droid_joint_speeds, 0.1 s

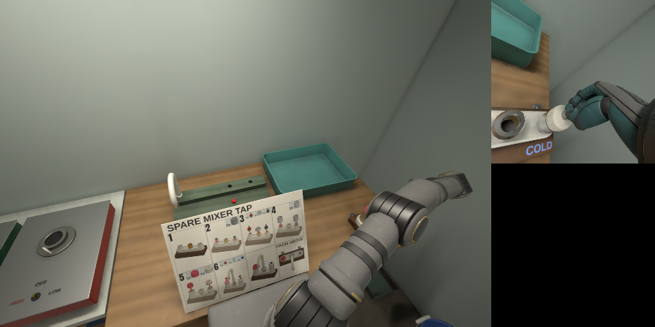R joints 66 64 -20 47 52 47 -58, 296 -591 137, 0 -1 -100, 76 -65 1, 0, tips 14 40 99, 19 48 103, 5 46 102. Torso joints 581. Base. Camera 18 133 759, 70 -22 -68, -30 -95 0

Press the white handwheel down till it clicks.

[0.00, 0.00, 0.00, 0.00, 0.00, 0.00, 0.00, 0.92, -0.026, -0.170, 0.064, 0.015, 0.091, 0.028, 0.001, 0.089, 0.033, 0.000, 0.000, 0.000, 0.00]
